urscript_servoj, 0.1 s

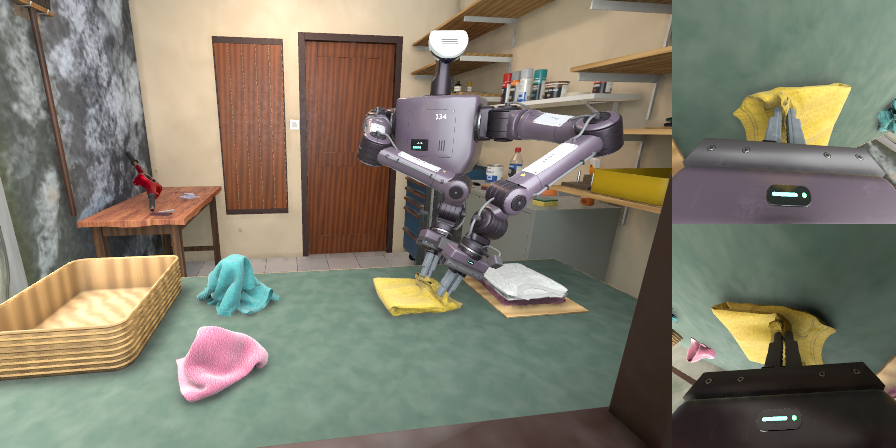R joints 75 -18 -113 77 -83 -41 152, 415 111 44, 54 -12 -84, -52 73 -44, 4. L joints 84 55 -116 99 -34 0 -9, 506 188 45, 23 -38 -89, 59 -67 44, 7. Torso joints 775. Base. Camera 1344 387 453, -81 -52 -27, -54 84 0
servoj([1.3034, -0.3206, -1.9687, 1.3387, -1.4493, -0.7220, 2.6518]) # right
rq_move(246) # right
servoj([1.4630, 0.9598, -2.0276, 1.7246, -0.5913, -0.0045, -0.1619]) # left
rq_move(239) # left
set_torso([0.775])
set_base([0.000, 0.000, 0.0000])

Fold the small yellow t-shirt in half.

servoj([1.2850, -0.3474, -1.9895, 1.3026, -1.4560, -0.7344, 2.6623]) # right
rq_move(255) # right
servoj([1.4392, 0.9735, -2.0296, 1.7239, -0.5461, -0.0099, -0.1825]) # left
rq_move(237) # left
set_base([0.000, 0.000, 0.0005])
